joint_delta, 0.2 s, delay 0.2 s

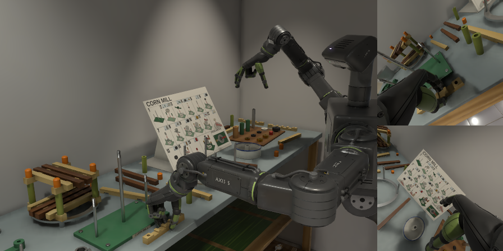R joints 134 64 -83 111 96 -104 52, 383 -292 305, -1 0 -100, 99 -11 -1, 96, tips 15 -12 123, 23 106 124, 6 106 125, -10 40 67, -21 39 60. L joints 86 71 -86 97 85 -54 6, 526 356 15, 0 1 -100, -93 36 1, 14, tips 15 -33 124, 24 -62 125, 7 -61 126, -10 -41 64, -21 -39 58. Torso joints 261. Base. Camera 199 1220 545, 28 -92 -26, -96 -28 -2

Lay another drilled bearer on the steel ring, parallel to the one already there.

Rt500500500i500500500m500500500r500500500l500500500 L542490532502516430510486t501490497i499505499m499507497r500500495l501500497 B500500500
